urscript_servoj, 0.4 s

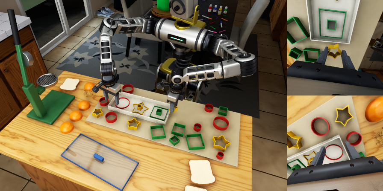R joints 107 22 -123 71 -65 72 -140, 546 -154 1019, 0 0 -100, 0 -100 0, 64. L joints 110 40 -115 111 -80 73 -19, 408 154 1016, 0 0 -100, -100 -8 0, 42. Torso joints 479. Base. Camera 1139 438 1843, -60 -39 -69, -54 84 -1
servoj([1.8741, 0.3878, -2.1400, 1.2352, -1.1340, 1.2598, -2.4454]) # right
rq_move(107) # right
servoj([1.9120, 0.6912, -2.0157, 1.9352, -1.3968, 1.2810, -0.3323]) # left
rq_move(158) # left
set_torso([0.479])
set_base([0.000, 0.000, 0.0000])

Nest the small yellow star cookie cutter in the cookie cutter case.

servoj([1.8319, 0.4104, -2.1590, 1.0070, -1.0974, 1.3127, -2.4312]) # right
servoj([1.8382, 0.3792, -1.9381, 1.6773, -1.3416, 1.2882, -0.2149]) # left
rq_move(181) # left
